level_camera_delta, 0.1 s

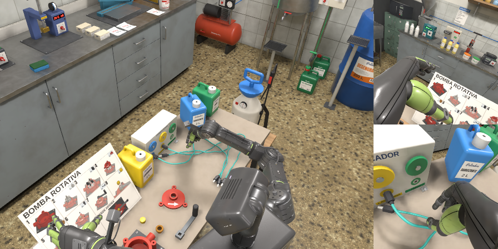R 51 1098 1092, -37 93 -8, -4 7 100, 9, tips 15 29 124, 15 64 125, 6 43 73, -10 40 66, -22 39 59. L -270 774 464, -25 52 82, 97 18 19, 96, tips 15 12 123, 21 -106 124, 4 -106 125, -13 -107 122, -28 -104 102. Base. Camera 1180, 3 66 75, 100 -4 0

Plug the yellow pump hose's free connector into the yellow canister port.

R508507501506490498503t500498500i500502500m500500501r500500501l501500500 L500500500 B500500500
